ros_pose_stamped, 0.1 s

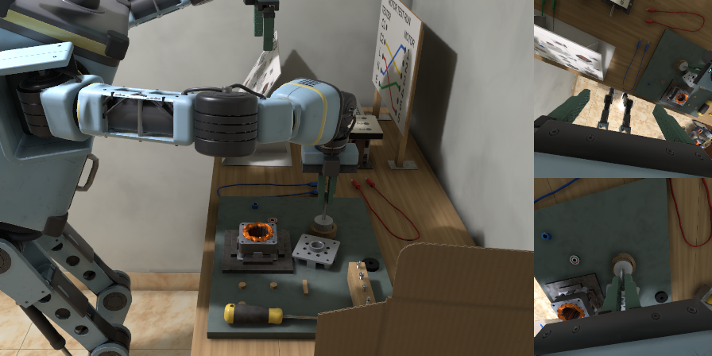R 571 -240 108, 0 1 -100, 99 -16 0, 8. L 482 46 375, 0 0 -100, 0 -100 0, 110. Base. Camera 232 -1248 734, 18 86 -48, 98 -19 3
right_pose: {position: {x: 0.5707, y: -0.2397, z: 0.1076}, orientation: {x: -0.762, y: -0.648, z: -0.003, w: 0.001}}
right_gripper: {position: 0.0075}
left_pose: {position: {x: 0.4821, y: 0.0461, z: 0.3752}, orientation: {x: 1.000, y: 0.000, z: 0.001, w: 0.000}}
left_gripper: {position: 0.1100}
base: {forward: 0.0000, left: 0.0000, turn_left: 0.000}

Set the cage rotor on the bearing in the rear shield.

right_pose: {position: {x: 0.5702, y: -0.2398, z: 0.1368}, orientation: {x: -0.762, y: -0.648, z: -0.004, w: 0.001}}
right_gripper: {position: 0.0003}
left_pose: {position: {x: 0.4819, y: 0.0461, z: 0.3754}, orientation: {x: 1.000, y: 0.000, z: 0.001, w: 0.000}}
